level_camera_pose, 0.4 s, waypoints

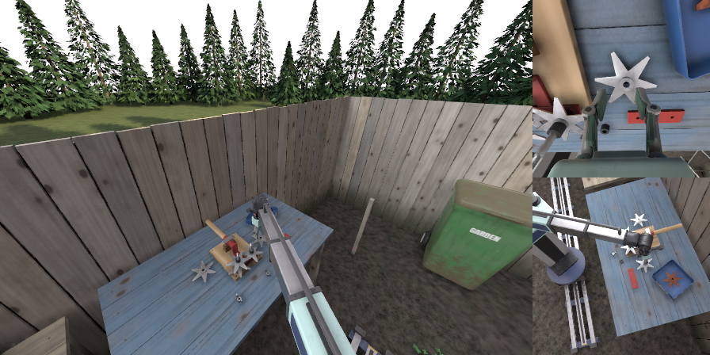R -37 781 744, 0 100 -1, 69 1 72, 46. Base. Camera 840, 0 48 88, 100 0 0
R491695436500600499569501572046 B500500500

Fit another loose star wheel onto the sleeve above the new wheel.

R492704438500600500569501572046
